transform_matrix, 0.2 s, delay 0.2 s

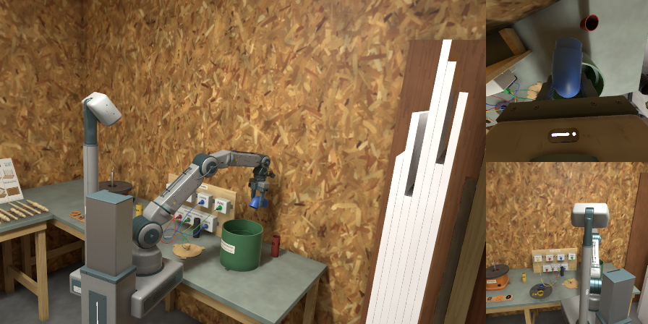R 608 -296 296, -4 2 -100, -44 -90 0, 48. Base. Camera -1053 -821 892, 91 34 -22, 37 -93 8
matrix: 0.895 -0.445 -0.044 0.608 -0.444 -0.896 0.019 -0.296 -0.048 0.003 -0.999 0.296; gripper: 0.048
base: 0.000 0.000 0.000

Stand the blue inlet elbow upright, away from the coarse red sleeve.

matrix: 0.981 -0.188 -0.048 0.509 -0.188 -0.982 0.000 -0.359 -0.047 0.009 -0.999 0.304; gripper: 0.045
